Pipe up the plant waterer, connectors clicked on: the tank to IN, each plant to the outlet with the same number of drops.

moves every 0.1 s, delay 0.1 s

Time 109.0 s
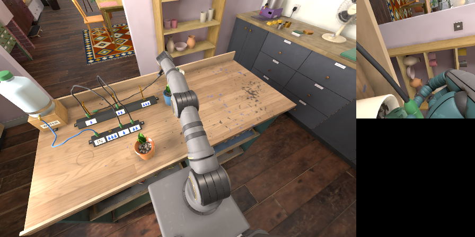C552 R493621447544583533462484591004t515527590i517548592m505538553e506587333 E475552

R549447500508504501500
R553452500510504501500
R557456499512503501500
R561462499515503501500
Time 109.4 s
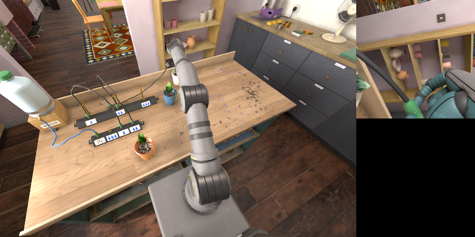C552 R508604447545581538467475591004t515527590i517548592m505538553e513577330 E475552

R565465498516502501500
R567468498517501501500
R568469498518501501500
R568470499518501501500
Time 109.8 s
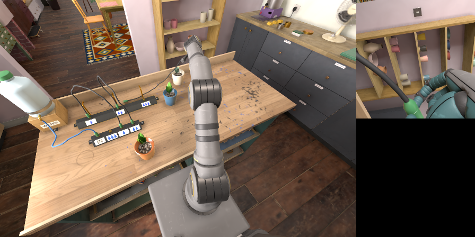C552 R526594448545574549469462587004t515527590i517548592m505538553e519567324 E475552

R567470499518501501500t503509497
R567469498518501501500
R565469497518501501500
R561467493517500501500
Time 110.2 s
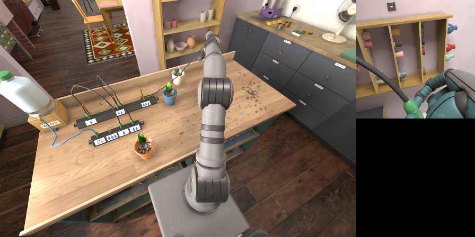C552 R550583448545562564470443576003t515527590i517548592m505538553e525563320 E475552

R556466488516498502500
R548462479514496502500
R540459471513494502500
R530456463511492502500e515481470
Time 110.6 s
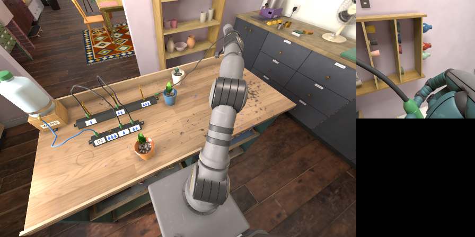C552 R565571446542552575470430565003t515527590i517548592m505538553e531561320 E475552

R522454456509490502500
R516453451507488502500
R513452447506488501500t503510496i501490494
R512452446506487501500t502512494i501488492
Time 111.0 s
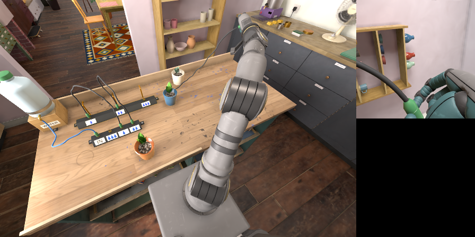C552 R572558435534544583466424555003t515527590i517548592m505538553e535555310 E475552

R512452446506487502500t503514493i501486490
R512454449506488502500t503516492i500484489
R511457453505489502500t503518490i502483488
R509464460505490501500t503520489i504482487
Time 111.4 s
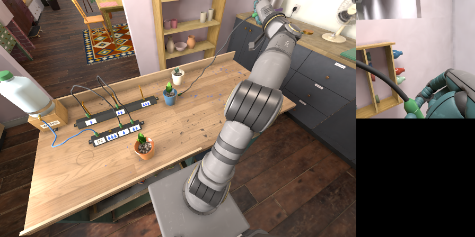C552 R578541414520538590460419543003t516527589i516547591m505538553e537550297 E475552

R507470467504492501500
R505478477503494501500t503516492i503485490
R504485485502496501500t502512495i502489494m500501499
R502492492t502508497i502492496
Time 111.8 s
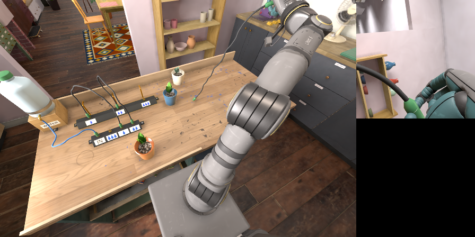C552 R580532404512535593458417536002t516528589i516548591m505538553e538549293 E475552

R501496497
Ri500491494
hold
hold
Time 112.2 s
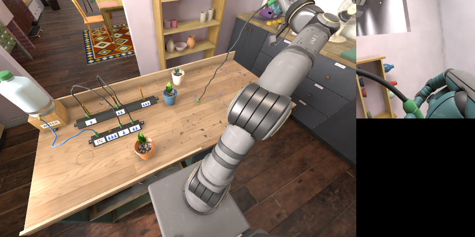C552 R581530402510534594457416535004t516527590i515548591m505538552e538549293 E475552

Rt501509496i502492496m500499501
hold
hold
R499500501
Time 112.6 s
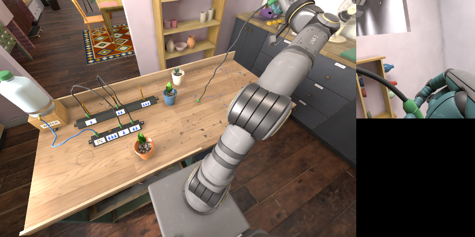C552 R581530402510534594457416535003t516527590i516548592m505538553e538549293 E475552

hold
hold
hold
hold
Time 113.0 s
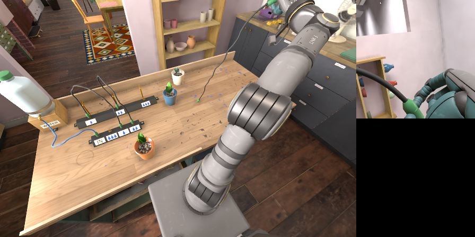C552 R581530402510534594457416535003t516527590i517548592m505538553e538549293 E475552

hold
hold
hold
hold
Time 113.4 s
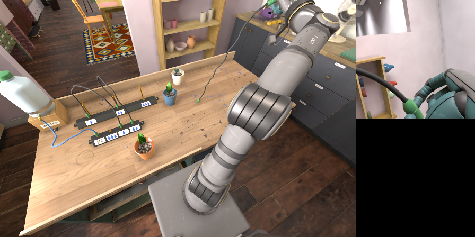C552 R581530402510534594457416535003t516527590i517548592m505538553e538549293 E475552

R496499501500499500500
R491497500500497501500
R481495500501493503500
R472492500502490505500
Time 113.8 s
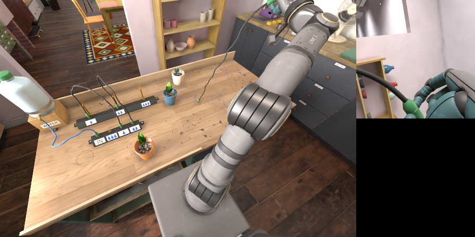C552 R577529405509534594457416534003t516527590i517548592m505538553e536548295 E475552

R460489500503486508500
R450486500503483509500
R443485499503480511500
R439485499503479511500
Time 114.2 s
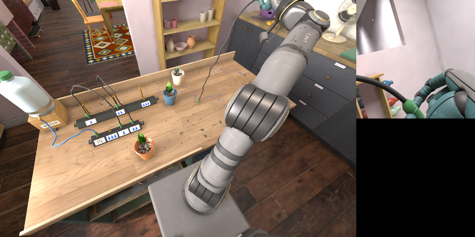C552 R566526402492531595460412525003t515527590i517548592m505538553e536548292 E475552

R438487500502478512500
R437490500501478513500
R436492500500478513500
R437495500499479513500
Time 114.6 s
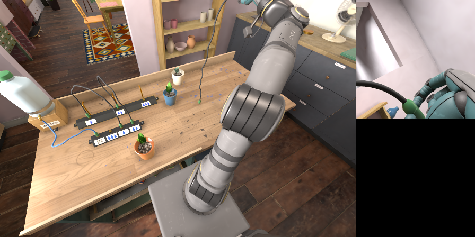C552 R546522401466526590467407515003t515527590i517548592m505538553e533547291 E475552

R438500501498479514500
R440506501496480514500
R442514502493481514500
R444521501490482513500
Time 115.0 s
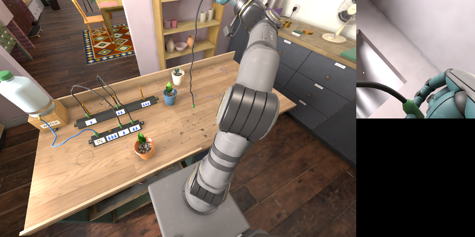C552 R528522401445522581477403511003t515527590i517548592m505538553e531547291 E475552

R446528502488483513500
R448534502486484513500
R450538502484485513500
R450542502483486513500
